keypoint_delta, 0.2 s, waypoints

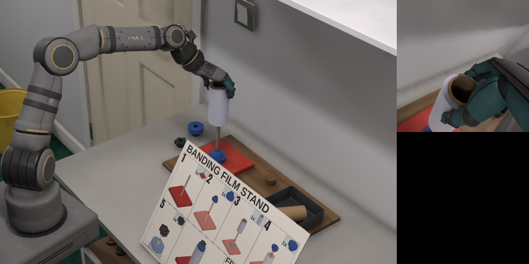R 74 932 1567, 18 92 34, 89 0 -46, 51, tips 13 8 104, 18 71 105, 3 72 105. Camera 2050, 1 57 82, 100 -2 0

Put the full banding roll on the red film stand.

R500605500513500493487500507t502528494i499480497m501489498
